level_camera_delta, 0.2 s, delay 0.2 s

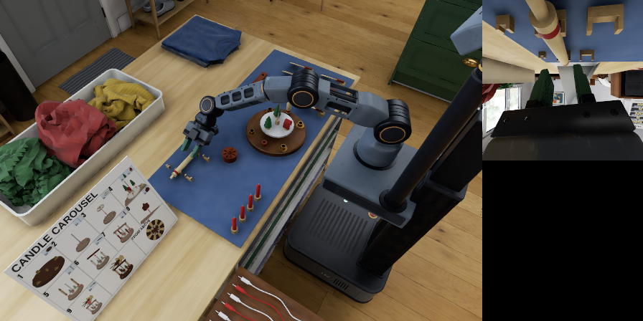R -189 1005 781, -47 70 -53, 83 15 -54, 34. Base. Camera 1083, 0 81 59, 100 0 0

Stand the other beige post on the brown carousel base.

R480530478 B500500500
